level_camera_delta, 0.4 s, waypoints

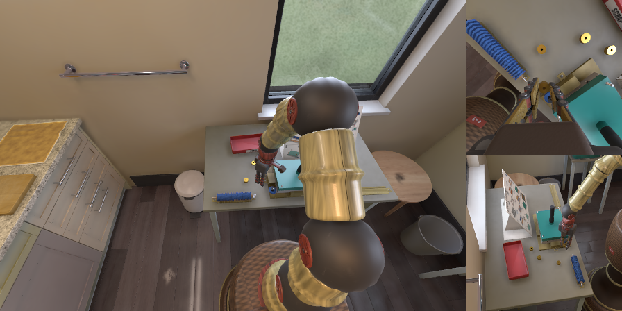R 143 851 493, 1 100 0, 57 0 82, 23. Base. Camera 951, 0 80 60, 100 0 0

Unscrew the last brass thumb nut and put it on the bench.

R400540525500543501491 B500500500
